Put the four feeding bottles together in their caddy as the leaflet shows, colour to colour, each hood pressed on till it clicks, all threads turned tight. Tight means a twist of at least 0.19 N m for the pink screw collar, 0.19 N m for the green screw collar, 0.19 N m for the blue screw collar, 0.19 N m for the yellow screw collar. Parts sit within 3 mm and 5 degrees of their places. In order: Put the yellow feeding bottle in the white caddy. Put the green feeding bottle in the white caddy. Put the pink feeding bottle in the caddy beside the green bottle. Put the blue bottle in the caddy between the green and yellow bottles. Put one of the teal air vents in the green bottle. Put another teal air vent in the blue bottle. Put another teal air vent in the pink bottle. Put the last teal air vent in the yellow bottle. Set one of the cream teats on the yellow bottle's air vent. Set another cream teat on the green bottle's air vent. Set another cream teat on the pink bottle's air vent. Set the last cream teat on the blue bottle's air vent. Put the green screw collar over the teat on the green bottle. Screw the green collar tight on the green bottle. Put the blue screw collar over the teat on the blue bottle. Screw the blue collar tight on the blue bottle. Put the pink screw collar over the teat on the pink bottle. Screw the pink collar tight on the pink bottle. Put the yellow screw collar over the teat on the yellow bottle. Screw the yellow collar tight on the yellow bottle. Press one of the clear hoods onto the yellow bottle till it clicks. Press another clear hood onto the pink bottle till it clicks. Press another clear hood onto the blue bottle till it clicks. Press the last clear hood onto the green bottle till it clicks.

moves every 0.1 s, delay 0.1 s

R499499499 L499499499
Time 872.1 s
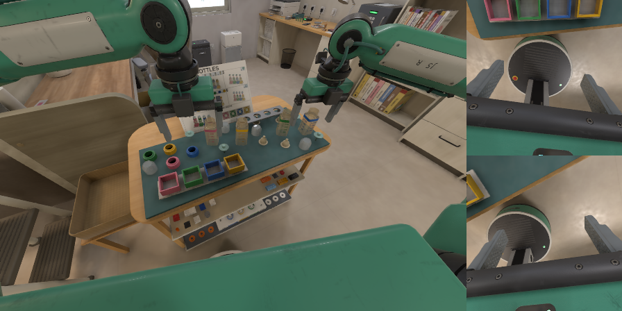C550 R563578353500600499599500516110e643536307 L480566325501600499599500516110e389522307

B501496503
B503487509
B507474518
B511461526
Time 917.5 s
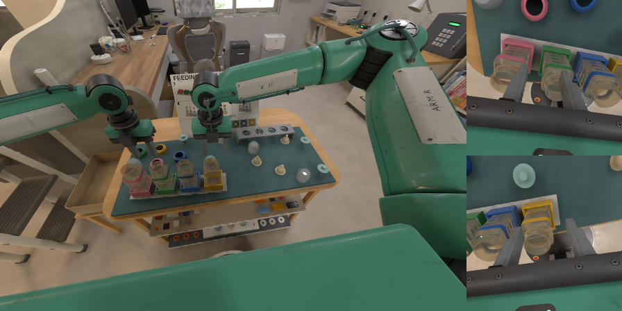C550 R490603344500600500599500511060e579528343 L433603340499600499599501511044e357547282

R559506525 L553519521e537506544
R559505525500500500497 L552520520501500500497e538507541
R559505525 L552521520e542511540
R559506525500500499496 L550522520500500500497e543511536
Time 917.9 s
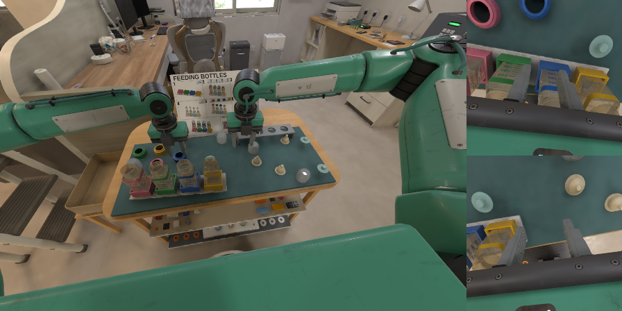C550 R515605355499600500599501511053e602532338 L455612349500600500599500511037e372549301

R558506525e541509479 L548521519
R558506525501500499496e538508478 L543520517
R558507524e535509478 L533514513
R557511524500500499497e530513480 L521510508
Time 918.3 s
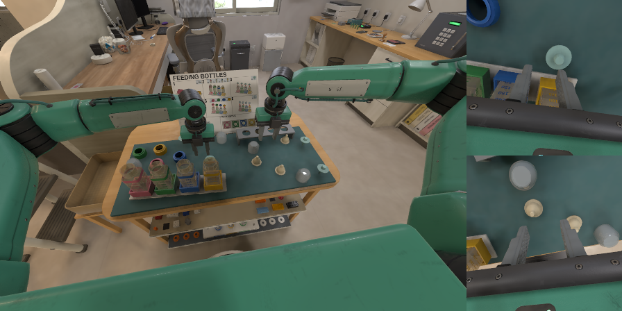C550 R539608366500600500599500511045e620536328 L474620357499600499599501511034e390553315

R557513525e526513481 L509504504
R555514524500500500496e523513482
R555515524e519511484 L499499499
R555515523501501499497
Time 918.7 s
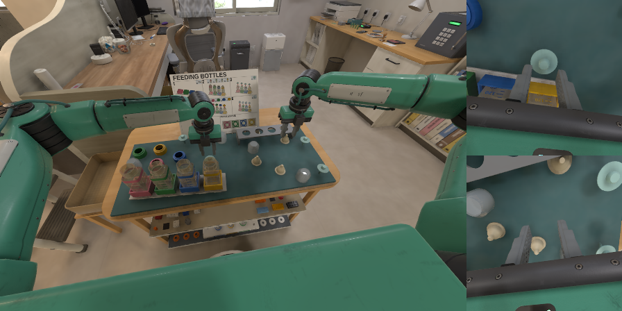C550 R563614377499600500599501511038e633541319 L478622359500600500599500511034e395555318

R553515523 L499499499
R549514521
R537510515
R524506510
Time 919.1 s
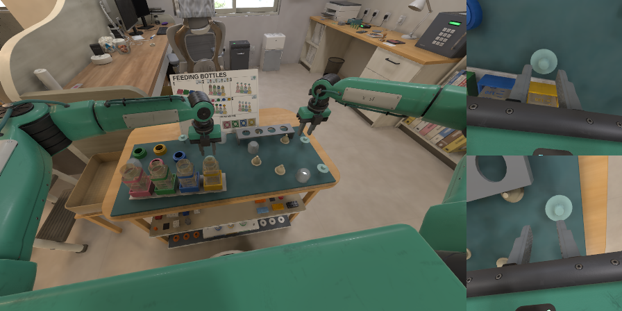C550 R584621387500600500599500510035e639545314 L478622359500600500599500511034e395555318

R511501505
hold
R499498499500500500500
hold
R499499499
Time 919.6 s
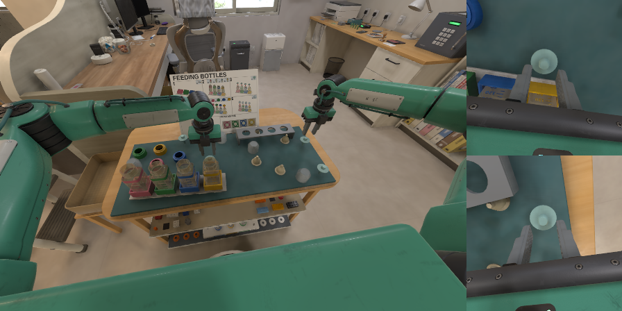C550 R589622389500600500599500511035e640547313 L478622359500600500599500511034e395555318

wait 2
R498499499 L499499499
R497498498 L498499498
hold
R499498499
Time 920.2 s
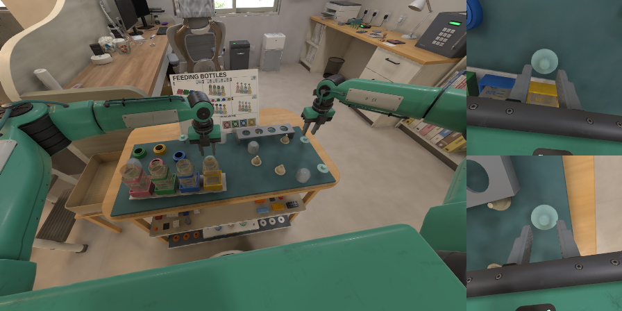C550 R588622389500600500599500511035e640547313 L477622359500600500599500511034e394555317

hold
hold
L500509499
L500518499
L500521499
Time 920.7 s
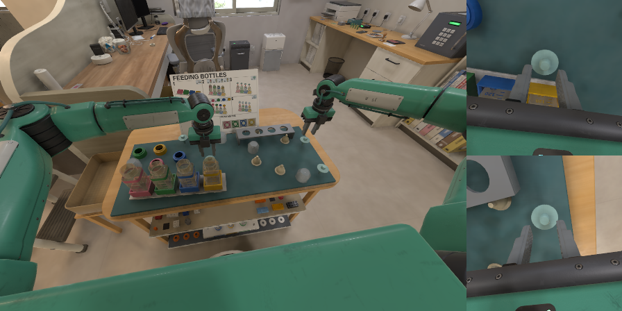C550 R588622389500600500599500511035e640547313 L478625359500600500599500511034e394555318

L500517500
L499510499
L499503499501500500478
hold
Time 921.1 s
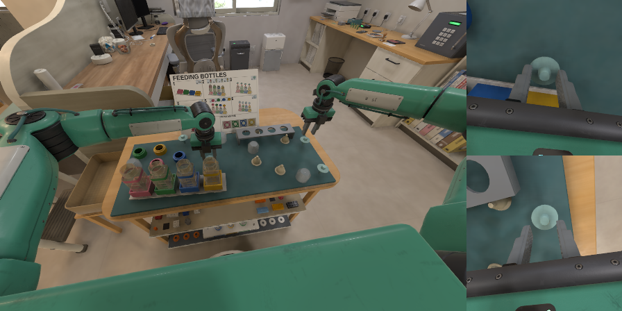C550 R588622389500600500599500511035e640547313 L478631359500600500599500511034e395560318

hold
hold
L499498499
L499490499
L499482498
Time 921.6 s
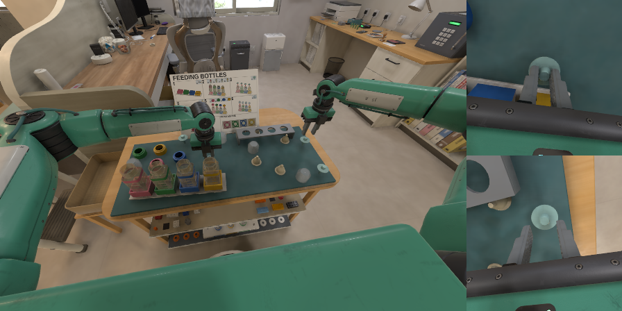C550 R588622389500600500599500511035e640547313 L478630359500600500599500511016e395559318

L495476495
L490472492
L483463488
L478454483
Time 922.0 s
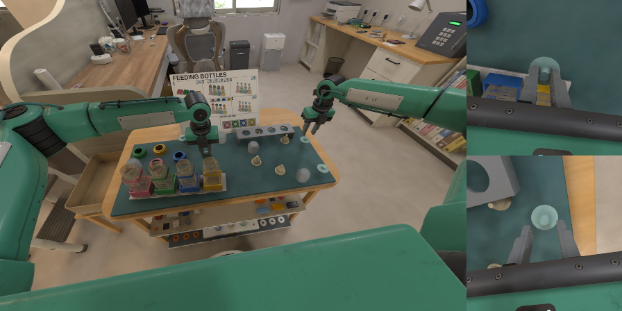C550 R588622389500600500599500511035e640547313 L475620357500600501599500511016e392555316

L474451480e474475482
L470452477e472473478
L465459474
L462467472
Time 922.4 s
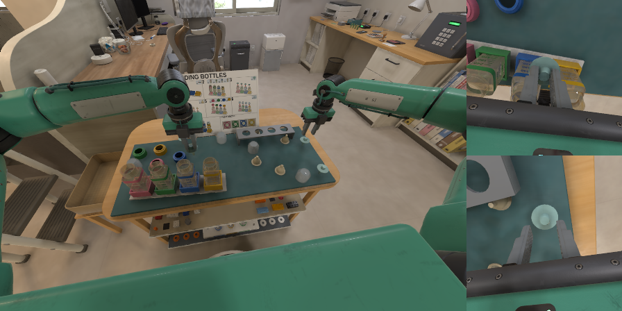C550 R588622389500600500599500511035e640547313 L464601349500600501599500511016e381545309

L463478473
L466486475
L465491475
L464493474
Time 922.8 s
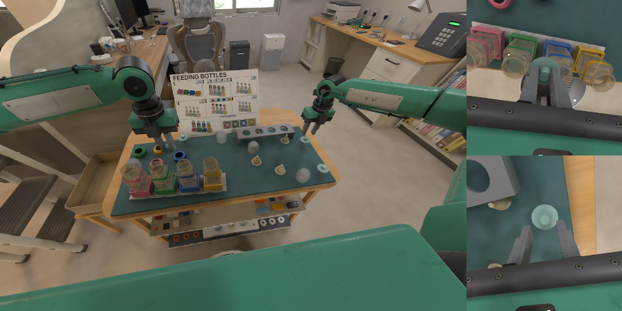C550 R588622389500600500599500511035e640547313 L449592338500600501599500511016e368541296

L471498478
L481503485
L491504493
hold
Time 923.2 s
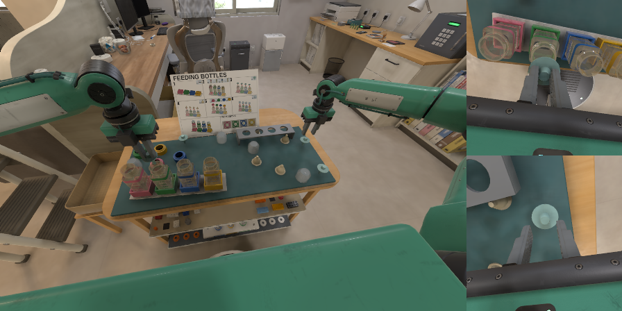C549 R589622389500600500599500511035e640547313 L439592331500600500599500511016e358543284

hold
hold
L500508499e501500501
L501518500
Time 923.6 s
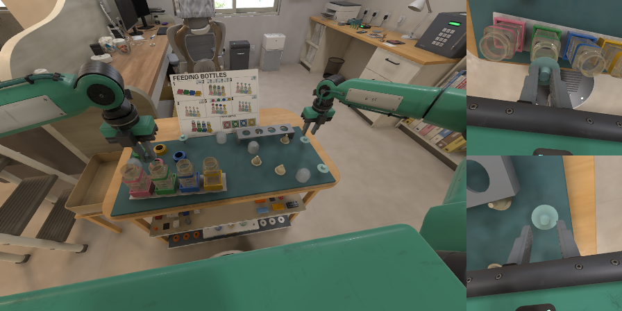C550 R588622389500600500599500511035e640547313 L438592331500600500599500511016e358543284

L501523500
L500523499
L499518499
L499511499
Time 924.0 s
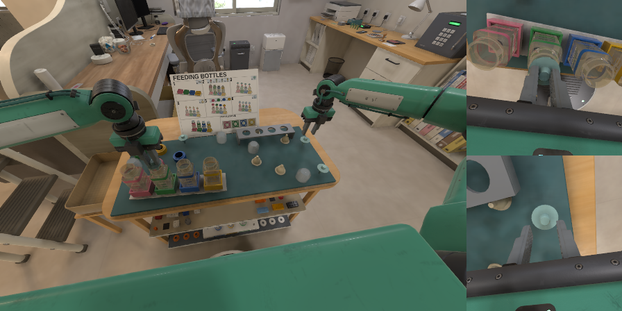C550 R589622389500600500599500511035e640547313 L439602331500600500599500511016e358546284

L500505499
hold
hold
R500509499 L500499499500500499516
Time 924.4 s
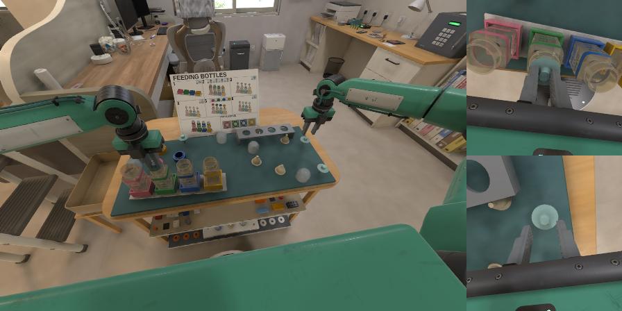C550 R589622389500600500599500511035e640547313 L439604331500600500599500511016e358548284

R500517498
R500520498
R500517499e496503505 L500498499
R500510499 L500490499
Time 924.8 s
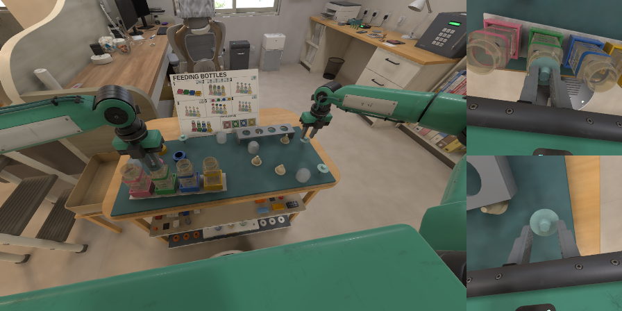C550 R589629388500600500599500511035e640549314 L439604331500600500599500511016e358548284

R500502499500499500478 L499483500
L500485507
L501493518
L502503533
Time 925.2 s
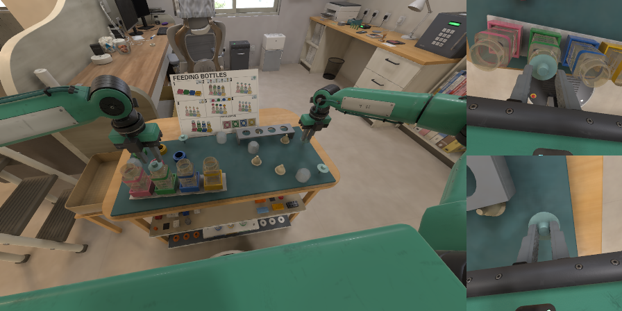C549 R589630389500600500599500511017e639549314 L439599333500600500599500511032e358546285

R499498500 L502512544e517503523
R499489499 L502519550
R498481498 L502521552
R488479493 L502522552
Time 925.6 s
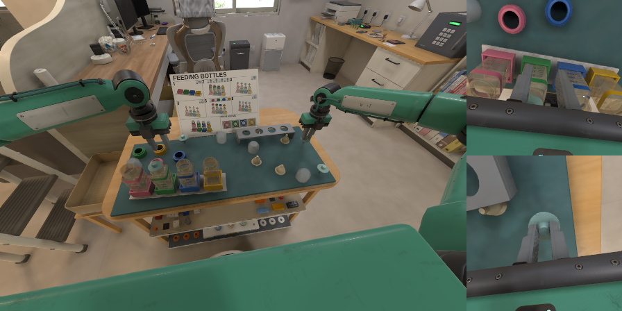C550 R589628388500600500599500511017e639548314 L440604351500600499599500511032e364547293

R476481488 L502522553
R462479483 L502522553e530509528
R452475478e488487511 L502523553
R446472475e485485514 L502520551
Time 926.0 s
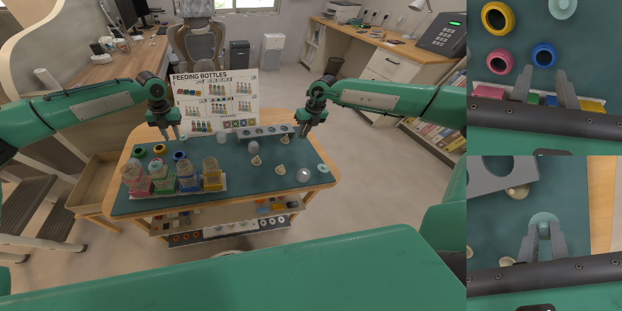C550 R577619383500600500599500511017e639545314 L441614374500600499599500511032e375552304

R445472475e482484516 L502518545
R444473475500500500500e479486518 L501515534
R445474475e474485520 L500510522
R444476474e471484521 L499504510
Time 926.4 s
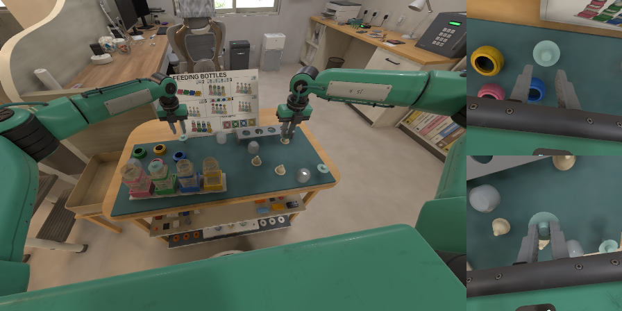C550 R554609373500600500599500511017e632539320 L441622391500600499599500511032e388556313

R443479473e467484522
R442483473e463486523
R441486474e460488523 L500499499
R441489473e456488523
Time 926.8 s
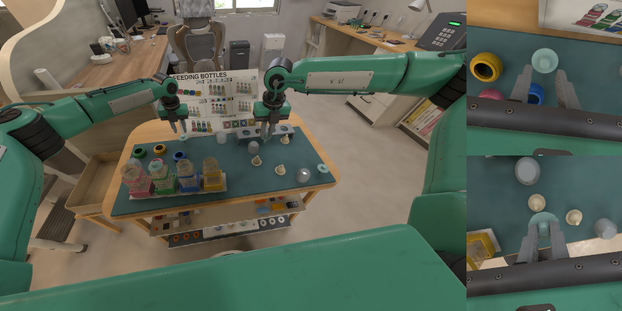C550 R531601362501600500599499511017e619532328 L441622392500600500599500511032e390557315

R441489473e453488521
R441489473e450489519
R441489473e448490517
R441488473e446490514
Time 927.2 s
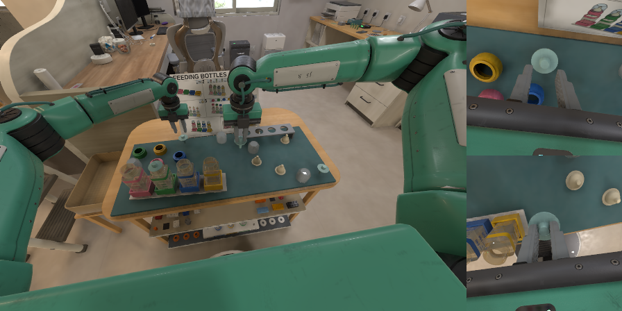C550 R506596351501600500599499511017e600526337 L442622392500600500599500511032e390557315

R442489473e445491511
R442489473e443491507
R442489474e443492504
R444490474e444495501
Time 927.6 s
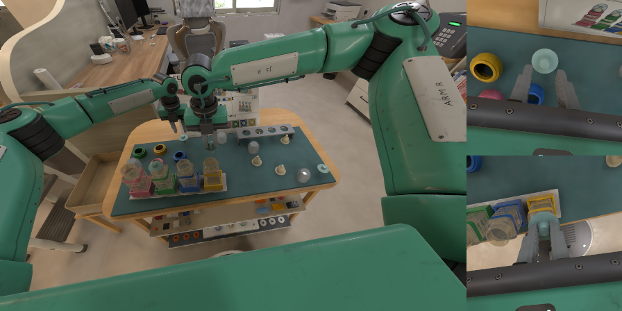C550 R482592340501600500599499511017e576522341 L442622392500600500599500511032e390557315

R448493476e448498499
R462499482e461501498
R477504488
R491504494
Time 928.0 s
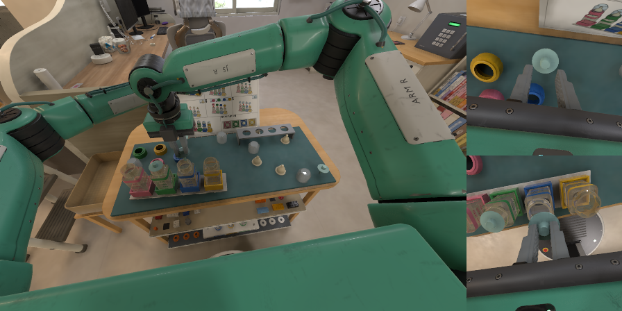C550 R463590332501600500599499511017e555519341 L442622392500600500599500511032e390556315

hold
hold
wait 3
R502500500
R503500500 L502499499
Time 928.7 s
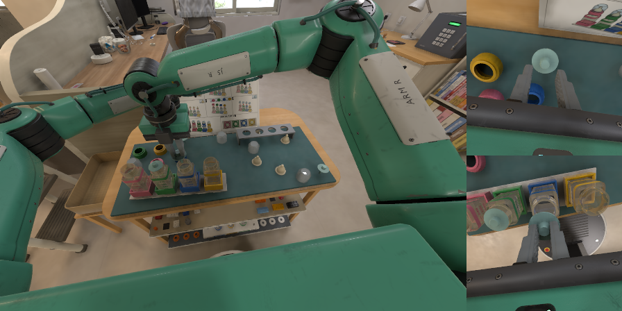C550 R461591331500600500599500511017e552520341 L442622392500600500599500511032e390557315

hold
hold
hold
R500508500
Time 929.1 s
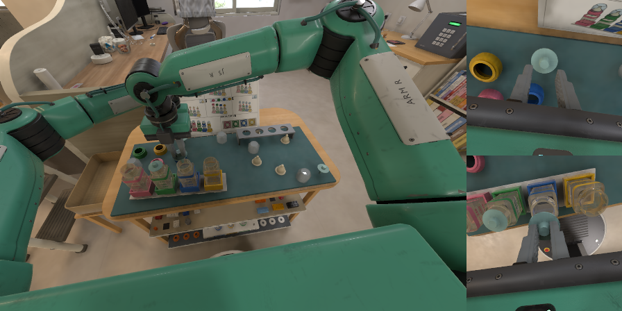C550 R462592331500600500599500511017e553520341 L442622392500600500599500511032e390557315

R500518500
R500524500
R501523500
R501518499
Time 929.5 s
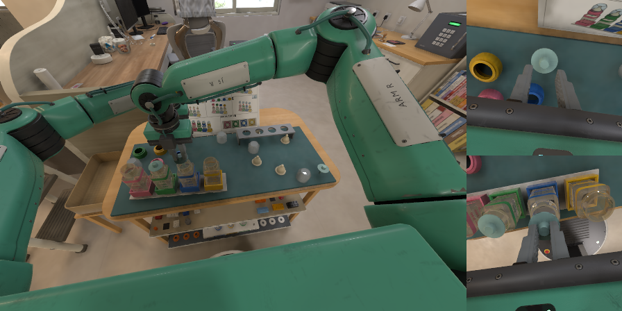C550 R461598331501600500599499511017e552524342 L442622392500600500599500511032e390557315

R501511499
R501505498
R501501499
hold
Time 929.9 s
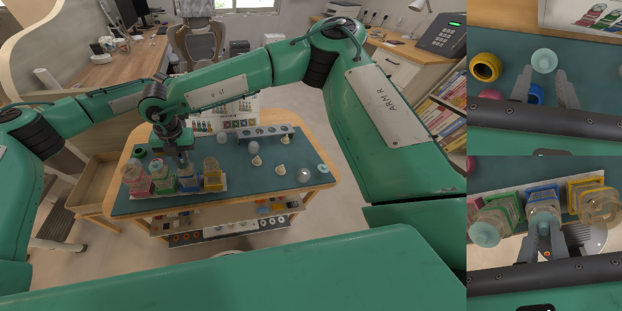C550 R461604331500600500599500511017e551527343 L442622392500600500599500511032e390557315

hold
R501499499500500500516 L501508500
L501517500
L501521499
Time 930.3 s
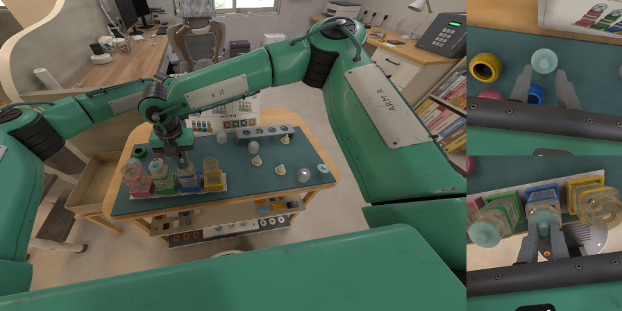C550 R461604331500600500599500511018e551527343 L442623393500600500599500511032e390557315

R501498499 L501517499
R501490499 L501510499
R503482499 L501502499500500500480
R513482500
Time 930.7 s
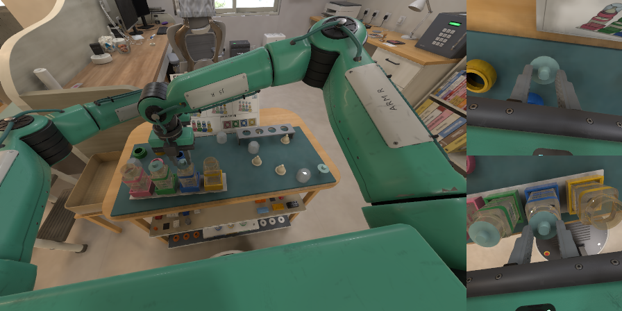C550 R462602331500600500599500511033e551526343 L442631392500600500599500511032e391561315

R526489502e525492500
R542498505
R553505506 L501498499
R560510506 L501490499
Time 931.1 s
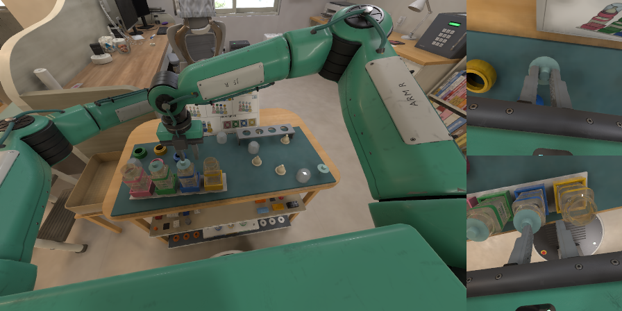C550 R471598333500600500599500511033e562523343 L442631392500600500599500511016e391561315

R561511506e559505495 L500481497
R560511505 L496477488
R560510505 L491478476
R560511506 L485474463
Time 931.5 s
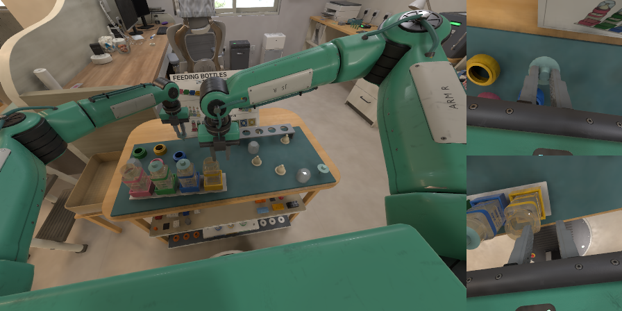C550 R496603335500600500599500511033e586525340 L441625390500600500599500511016e388558314

R561512506e559512480 L481469453e462483472
R560511506e556511476 L480467447
R560511506e556512472 L479468445
R560511506 L479468445
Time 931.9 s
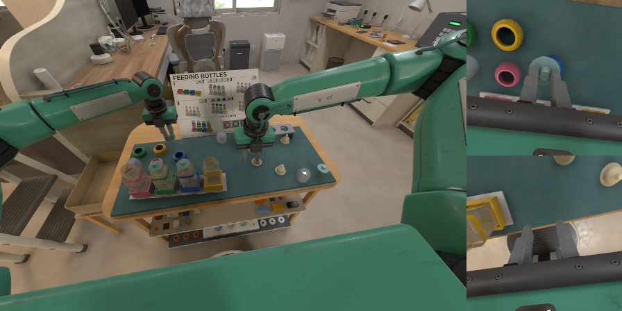C550 R521607338500600500599500511033e612530332 L434613373500600501599500511016e373552302

R560511506 L479470445
R560511506 L479471445
R560511506e546518458 L479471444
R560511506e540517457 L479473446
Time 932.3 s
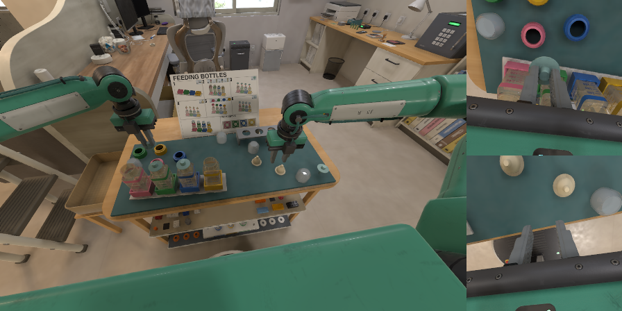C550 R546613341499600500599501511033e635537317 L426601351500600501599500511016e358548285

R560511506e535516456 L481477451
R561512507 L485486462
R559511506 L490496475
R558511506500501499500 L496500488
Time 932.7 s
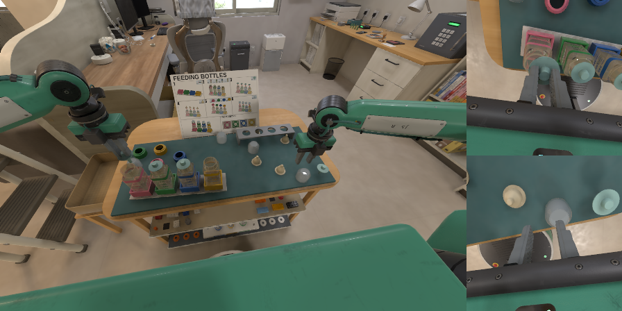C549 R571618344499600500599501512033e651545298 L418592332500600501599499511016e349546268

R552509506 L499500496
R540507504
R526504502
R512501501
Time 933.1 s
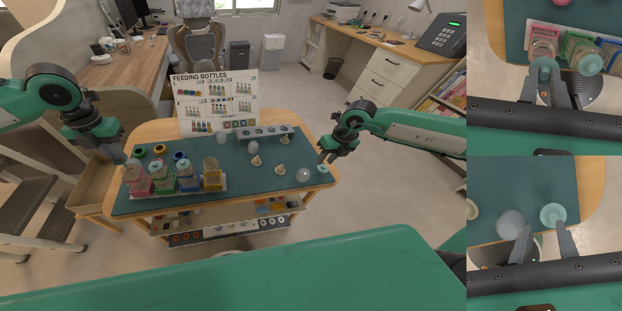C549 R592622347500600500599500511033e658552282 L417592329500600500599500511016e348546266

hold
hold
hold
hold
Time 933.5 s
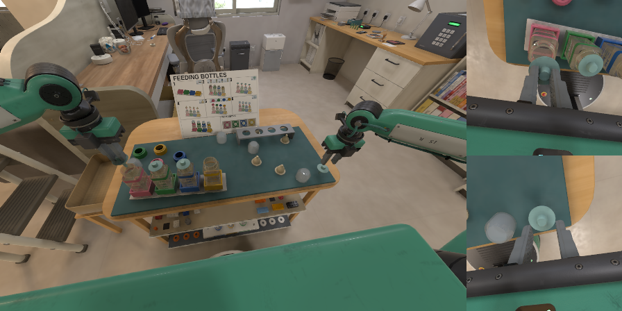C549 R596622347500600500599500511033e659553280 L417592329500600500599500511016e348546266

hold
R499499499
R498499499 L499500499
hold
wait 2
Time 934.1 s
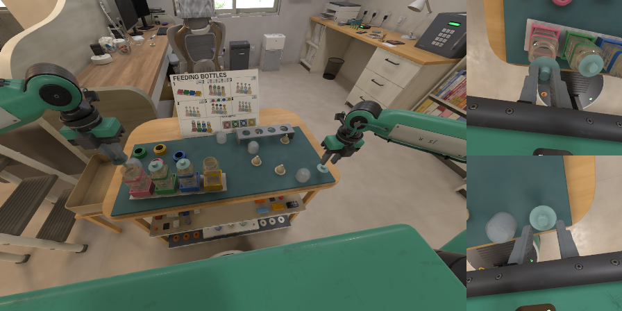C549 R595622347500600500599500511033e659553281 L417592329500600500599500511016e348546266

L498508499
L497517499
L498523499
L499522499e500504500
